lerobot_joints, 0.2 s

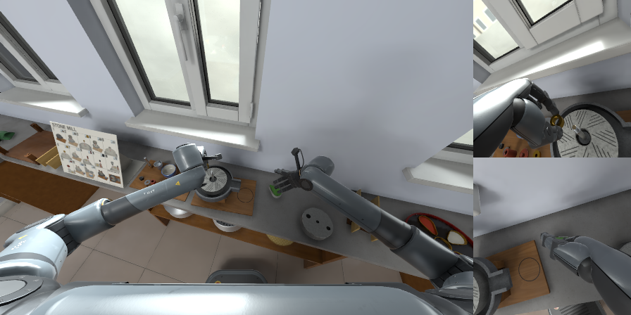R joints 7 54 -33 119 56 -65 108, 475 -156 180, -10 81 -57, 48 -47 -75, 9, tips 71 87 86, 30 110 119, 6 116 126, -18 109 121. L joints 26 49 -52 119 13 -78 83, 544 139 234, 5 -9 -99, -97 -26 -2, 9, tips 16 -28 123, 25 -62 125, 6 -45 64, -14 -43 56. Torso joints 771. Base. Head 0 50. Camera 127 0 782, 64 0 -77, 0 -100 0
{"right_j1.pos": 7.3, "right_j2.pos": 54.4, "right_j3.pos": -32.9, "right_j4.pos": 118.8, "right_j5.pos": 55.9, "right_j6.pos": -65.0, "right_j7.pos": 107.9, "right_grip.pos": 10, "right_thumb_x.pos": 70.6, "right_thumb_y.pos": 87.2, "right_thumb_z.pos": 85.7, "right_index_x.pos": 29.5, "right_index_y.pos": 109.8, "right_index_z.pos": 119.2, "right_middle_x.pos": 5.6, "right_middle_y.pos": 116.0, "right_middle_z.pos": 125.9, "right_ring_x.pos": -18.2, "right_ring_y.pos": 109.1, "right_ring_z.pos": 120.7, "left_j1.pos": 25.7, "left_j2.pos": 48.6, "left_j3.pos": -51.9, "left_j4.pos": 118.7, "left_j5.pos": 12.7, "left_j6.pos": -78.3, "left_j7.pos": 82.6, "left_grip.pos": 9, "left_thumb_x.pos": 16.4, "left_thumb_y.pos": -28.2, "left_thumb_z.pos": 123.5, "left_index_x.pos": 24.8, "left_index_y.pos": -61.9, "left_index_z.pos": 124.8, "left_middle_x.pos": 5.6, "left_middle_y.pos": -45.0, "left_middle_z.pos": 63.6, "left_ring_x.pos": -13.5, "left_ring_y.pos": -42.6, "left_ring_z.pos": 56.3, "t1.pos": 771.4, "forward.pos": 0.0, "left.pos": 0.0, "turn_left.pos": 0.0, "pan.pos": 0.1, "tilt.pos": 50.0}

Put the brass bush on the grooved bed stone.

{"right_j1.pos": 7.4, "right_j2.pos": 54.4, "right_j3.pos": -33.0, "right_j4.pos": 118.8, "right_j5.pos": 55.8, "right_j6.pos": -65.0, "right_j7.pos": 108.0, "right_grip.pos": 10, "right_thumb_x.pos": 70.8, "right_thumb_y.pos": 87.1, "right_thumb_z.pos": 85.7, "right_index_x.pos": 29.4, "right_index_y.pos": 110.1, "right_index_z.pos": 119.2, "right_middle_x.pos": 5.6, "right_middle_y.pos": 116.1, "right_middle_z.pos": 125.9, "right_ring_x.pos": -18.5, "right_ring_y.pos": 109.3, "right_ring_z.pos": 120.6, "left_j1.pos": 26.1, "left_j2.pos": 47.0, "left_j3.pos": -53.7, "left_j4.pos": 118.0, "left_j5.pos": 11.6, "left_j6.pos": -77.1, "left_j7.pos": 81.3, "left_grip.pos": 0, "left_thumb_x.pos": 18.7, "left_thumb_y.pos": -38.2, "left_thumb_z.pos": 121.3, "left_index_x.pos": 23.9, "left_index_y.pos": -52.6, "left_index_z.pos": 121.7, "left_middle_x.pos": 5.6, "left_middle_y.pos": -45.0, "left_middle_z.pos": 63.5, "left_ring_x.pos": -13.4, "left_ring_y.pos": -42.6, "left_ring_z.pos": 56.2, "t1.pos": 771.4, "forward.pos": 0.0, "left.pos": 0.0, "turn_left.pos": 0.0, "pan.pos": 0.3, "tilt.pos": 50.0}
